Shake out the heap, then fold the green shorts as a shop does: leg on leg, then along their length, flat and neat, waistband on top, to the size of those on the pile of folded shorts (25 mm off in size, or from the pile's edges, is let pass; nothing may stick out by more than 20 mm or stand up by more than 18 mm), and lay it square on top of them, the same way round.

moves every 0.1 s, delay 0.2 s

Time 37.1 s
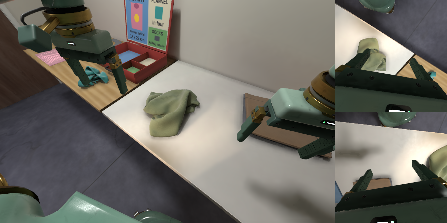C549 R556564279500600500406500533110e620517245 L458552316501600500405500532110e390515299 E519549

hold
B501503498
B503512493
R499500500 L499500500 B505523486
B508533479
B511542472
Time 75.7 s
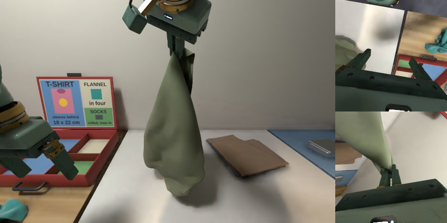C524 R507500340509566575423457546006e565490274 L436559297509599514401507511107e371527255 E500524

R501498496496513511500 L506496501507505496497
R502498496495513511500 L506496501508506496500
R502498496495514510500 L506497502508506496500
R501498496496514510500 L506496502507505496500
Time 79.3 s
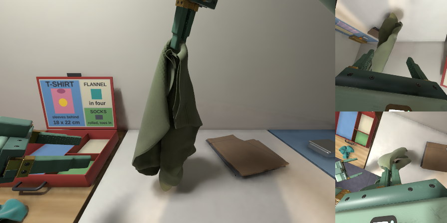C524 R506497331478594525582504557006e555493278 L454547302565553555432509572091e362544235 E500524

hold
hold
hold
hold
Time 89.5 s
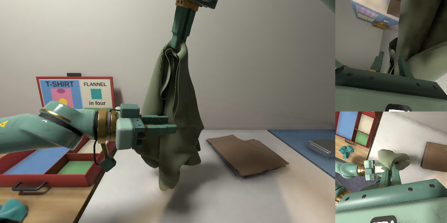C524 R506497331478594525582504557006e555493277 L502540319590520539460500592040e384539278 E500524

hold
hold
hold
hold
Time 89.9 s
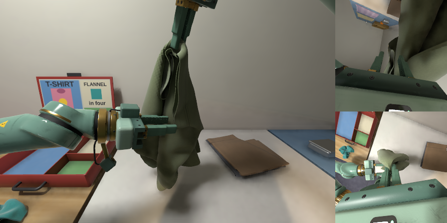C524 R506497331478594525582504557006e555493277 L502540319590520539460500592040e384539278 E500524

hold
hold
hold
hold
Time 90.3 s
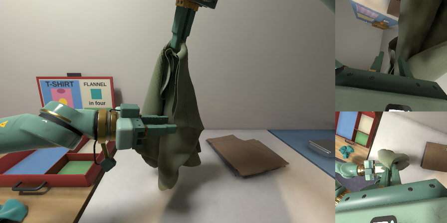C524 R506497331478594525582504557006e555493277 L502540319590520539460500592040e384539278 E500524

hold
hold
hold
hold
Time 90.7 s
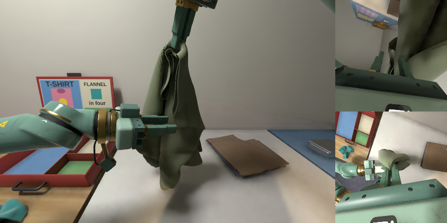C524 R506497331478594525582504557006e555493277 L502540319590520539460500592040e384539278 E500524

hold
hold
hold
hold
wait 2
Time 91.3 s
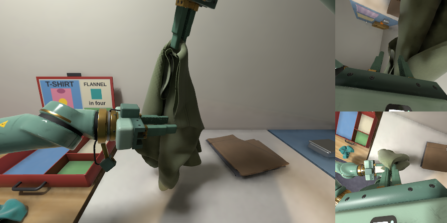C524 R506497331478594525582504557006e555493277 L502540319590520539460500592040e384539278 E500524

hold
hold
hold
hold
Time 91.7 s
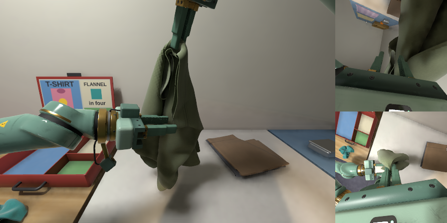C524 R506497331478594525582504557006e555493277 L502540319590520539460500592040e384539278 E500524

hold
hold
hold
hold
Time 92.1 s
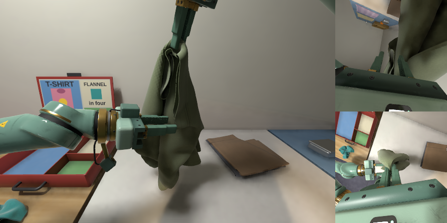C524 R506497331478594525582504557006e555493277 L502540319590520539460500592040e384539278 E500524

hold
hold
L503500500500500500490
L507501502500500500488
L512501504
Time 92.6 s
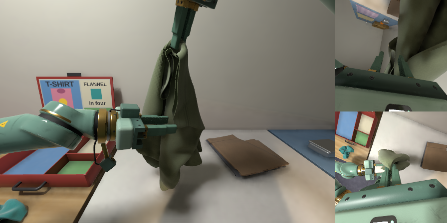C524 R506497331478594525582504557006e555493277 L503540319590520539460500592040e385539279 E500524

L514501505e512499511
L515502505
L514503505
L512502505
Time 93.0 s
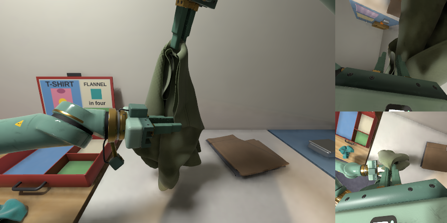C524 R506497331478594525582504557006e555493277 L508541321590520539460500592028e390539283 E500524

L508501503
L504500501
hold
hold
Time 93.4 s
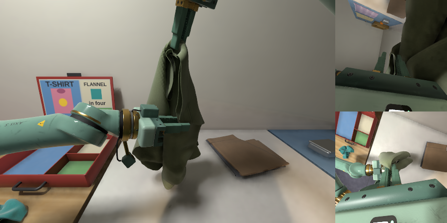C524 R506497331478594525582504557006e555493277 L512542323590520539460500592028e393540286 E500524

L500500499500500500483
hold
hold
hold
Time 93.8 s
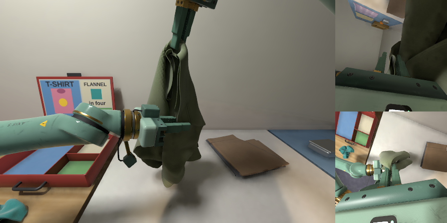C524 R506497331478594525582504557006e555493278 L512543323590520539460500592011e393540286 E500524

L500499499501500500494
L500499499501500500494
hold
hold
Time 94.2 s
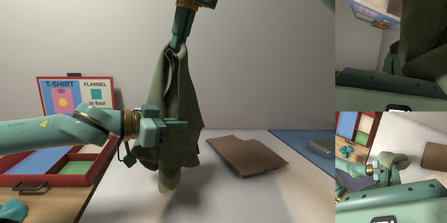C524 R506497331478594525582504557006e555493278 L512542323590520540460500592004e393541286 E500524

hold
hold
hold
hold
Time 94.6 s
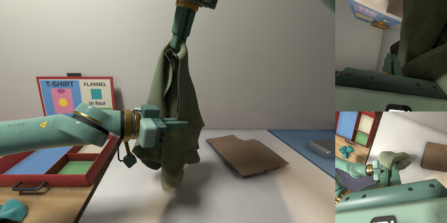C524 R506497331478594525582504557006e555493278 L512542323590520540460500592004e393541286 E500524

hold
hold
hold
hold
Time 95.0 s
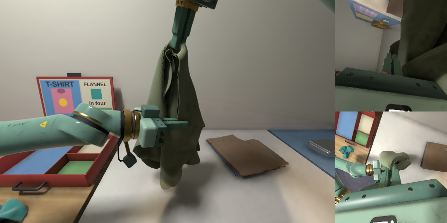C524 R506497331478594525582504557006e555493278 L512542323590520540460500592004e393541286 E500524

hold
hold
hold
hold
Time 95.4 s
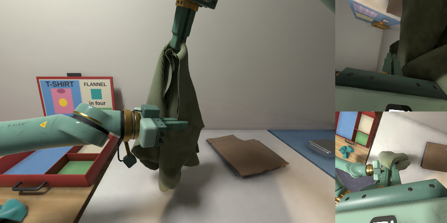C524 R506497331478594525582504557006e555493278 L512542323590520540460500592004e393541286 E500524

hold
hold
hold
hold
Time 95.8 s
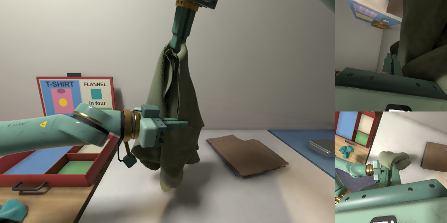C524 R506497331478594525582504557006e555493278 L512542323590520540460500592004e393541286 E500524

hold
hold
hold
hold
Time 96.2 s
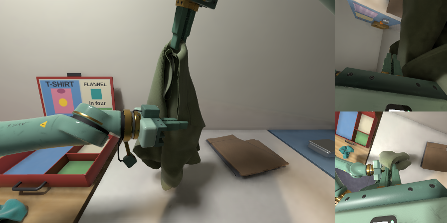C524 R506497331478594525582504557006e555493278 L512542323590520540460500592004e393541286 E500524

hold
hold
hold
hold
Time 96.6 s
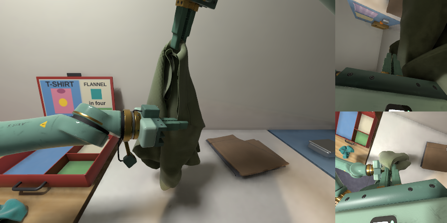C524 R506497331478594525582504557006e555493278 L512542323590520540460500592004e393541286 E500524

hold
hold
hold
hold
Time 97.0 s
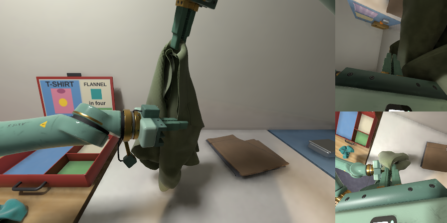C524 R506497331478594525582504557006e555493278 L512542323590520540460500592004e393541286 E500524

hold
hold
hold
hold
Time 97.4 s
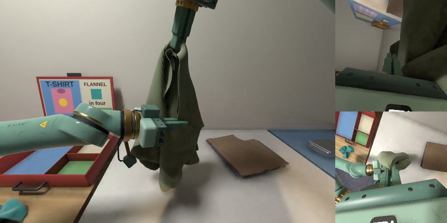C524 R506497331478594525582504557006e555493278 L512542323590520540460500592004e393541286 E500524

hold
hold
hold
hold
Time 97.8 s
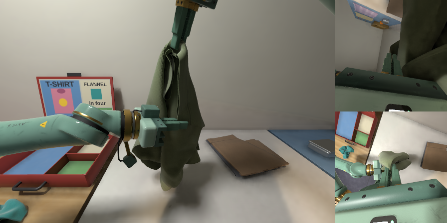C524 R506497331478594525582504557006e555493278 L512542323590520540460500592004e393541286 E500524

hold
hold
hold
hold
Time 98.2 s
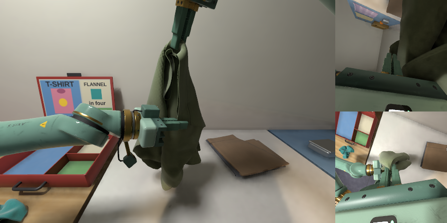C524 R506497331478594525582504557006e555493278 L512542323590520540460500592004e393541286 E500524

hold
hold
hold
hold
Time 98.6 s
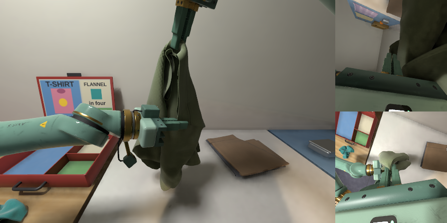C524 R506497331478594525582504557006e555493278 L512542323590520540460500592004e393541286 E500524

hold
hold
hold
hold
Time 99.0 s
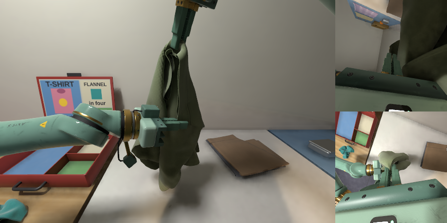C524 R506497331478594525582504557006e555493278 L512542323590520540460500592004e393541286 E500524

hold
hold
hold
hold
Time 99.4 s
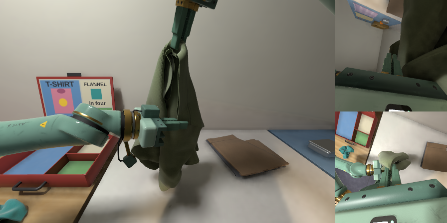C524 R506497331478594525582504557006e555493278 L512542323590520540460500592004e393541286 E500524

hold
hold
hold
hold
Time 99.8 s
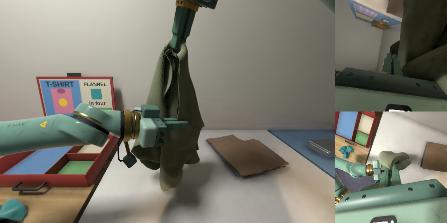C524 R506497331478594525582504557006e555493278 L512542323590520540460500592004e393541286 E500524

hold
hold
hold
hold
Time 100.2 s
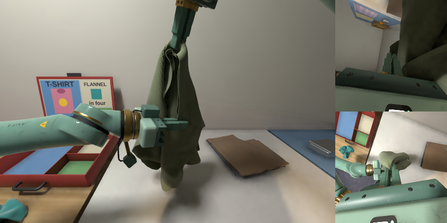C524 R506497331478594525582504557006e555493278 L512542323590520540460500592004e393541286 E500524

hold
hold
hold
hold
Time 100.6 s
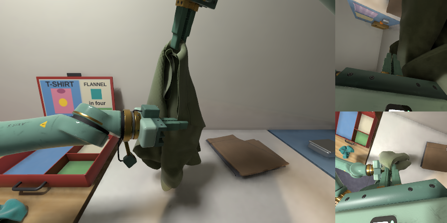C524 R506497331478594525582504557006e555493278 L512542323590520540460500592004e393541286 E500524

hold
hold
hold
hold
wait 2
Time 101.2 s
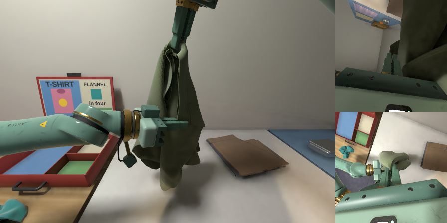C524 R506497331478594525582504557006e555493278 L512542323590520540460500592004e393541286 E500524

hold
hold
hold
R501498499500501501500 L499499499500500501500
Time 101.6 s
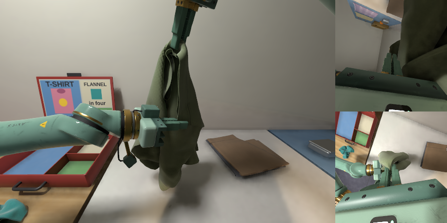C524 R506497331478594525582504557006e555493278 L512542323590520540460500592004e393541286 E500524

R504499500499502502500 L492495497499501502500
R507499500498503504500 L484489494498502503500
R510501500497505507500 L474483492498502505500
R512503500496507509500 L468477492498502507500
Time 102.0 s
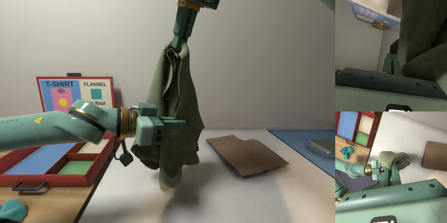C524 R508497331476594524584507554006e557494278 L509540322590523538461500592004e390535283 E500524

R512505501495508510500 L469473492497503507500
R510506501495508510500 L472472492497504507500
R507508500495508509500 L476472494497505508500
R504509499495507509500 L482471496497505508500
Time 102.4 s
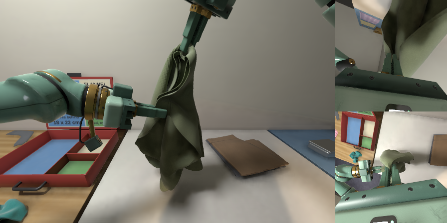C524 R513499332466591521587523543006e568499283 L495530319588533533465500594004e382527272 E500524

R502511498496505509500 L489469498498504508500
R501513498497502507500 L494468500498504508500
R499515497498499506500 L496466502498504508500
R497519496499497506500e512527513 L496465503498504508500
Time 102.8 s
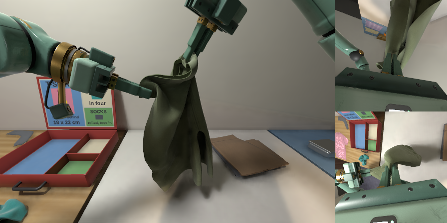C524 R514505332456588519587536535006e576508288 L489517318586544526471499596004e384522272 E500524

R495523496499497505500e509533514 L497463503498505508500
R494527496499497505500 L498462504498505508500e528478511
R492530495499496505500 L497461504498504508500e532482514
R491531495499496505500 L497461505498503508500e536481513
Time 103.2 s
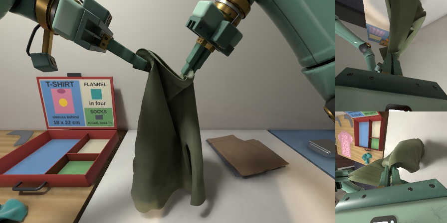C524 R512515330448584516582543538006e580522294 L488501320581556518478499598004e395512276 E500524

R492526495499497504500 L498467504499503506500e534484511
R493519496499498503500 L499475501500502504500e528491510
R496511498 L499485500e516497507
L499494500500500500500
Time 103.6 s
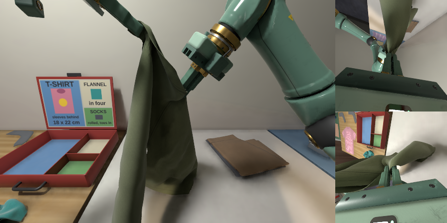C524 R508526329442581512577549540008e582535297 L487487321576564513483500599004e409505281 E500524

R500501499
hold
hold
hold
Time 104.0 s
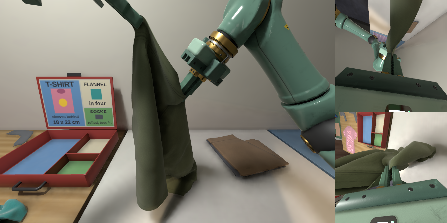C524 R508527329442580512577550540008e582536297 L487487321575565513484500599004e411505282 E500524

R500500499 L499497499
hold
hold
hold
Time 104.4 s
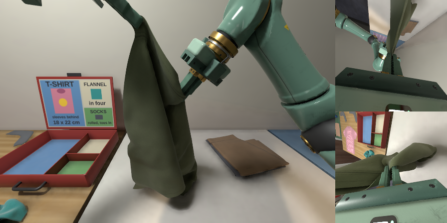C524 R508527329442580512577550540008e582536297 L487487322575565513483500599004e411505282 E500524

hold
hold
hold
hold
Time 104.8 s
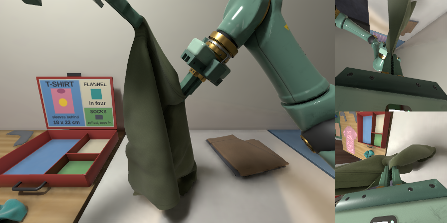C524 R508527329442580512577550540008e582536297 L487487322575565513483500599004e411505282 E500524

R500499499500500500500
hold
hold
hold
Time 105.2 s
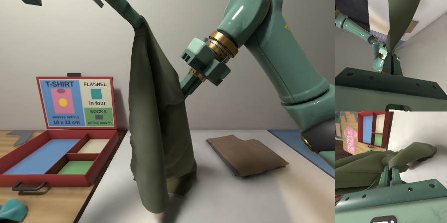C524 R508527329441580512577550540008e582536297 L487486322575565513483500599004e411505282 E500524

R500500499500500499525
hold
hold
hold
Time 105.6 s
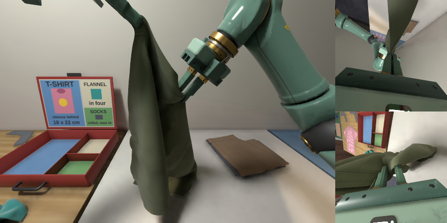C524 R508527328442580512577550540033e582536297 L486486322575564513483500599004e411505282 E500524

R501499499501499500518
R502498499
R506494499503497502508
R516486496505493506500
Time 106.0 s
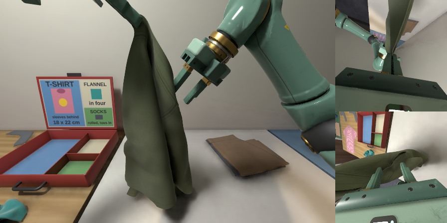C524 R508527329442580512577550541051e582536297 L486486322576564513483500599004e411505282 E500524

R525482494506491508508
R530483493507490509500
R528488493508490509500
R524496494510491507500
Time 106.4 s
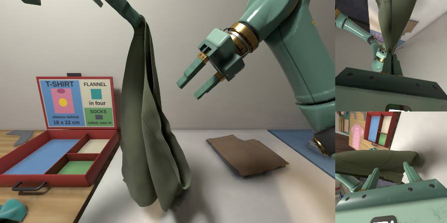C524 R518520327432572511565553555067e590538294 L486486322576564513483500599004e411505282 E500524

R521503494511491505503
R519507494511491504500
R518509495512491504500
R518512495512491505500e515526491
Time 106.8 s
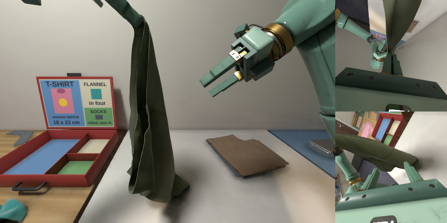C524 R528521324424564513552548571070e599546291 L486486322576564513483500599004e411505282 E500524

R517515494511491505504
R515517495511491504500
R513519495512491504500
R511520496512491505500
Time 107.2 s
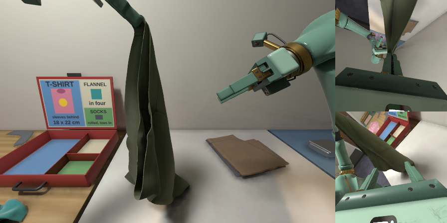C524 R535527322418556513539536585074e606557286 L486486322576564513483500599004e411505282 E500524

R509521496511491505503
R505522497511491504500
R502524498512493505500
R498528500512499506500e501536483
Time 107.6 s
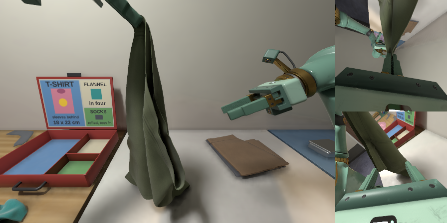C524 R539537321413548512525522594077e610569280 L486486322575564513483500599004e411505282 E500524

R495532501511504506500e498542480
R491536501510506506500e495544475
R489537501510506506500e493542473
R491530501508505505500e493534476
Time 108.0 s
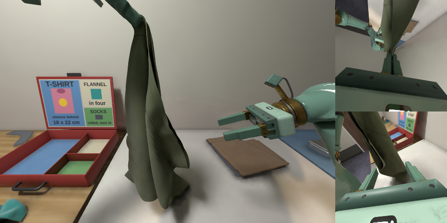C524 R537551322410537522527507596077e610587270 L486486322575564513483500599004e411505282 E500524

R493521500505503503500e494522484
R497509500
R499502499
R500500499500500500500
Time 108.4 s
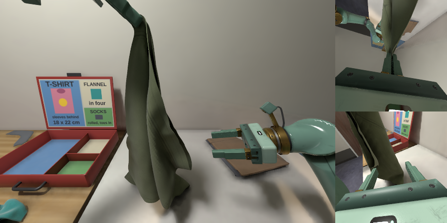C524 R534561322409530530531500595077e608597263 L486486322575564513483500599004e411505282 E500524

hold
hold
hold
hold
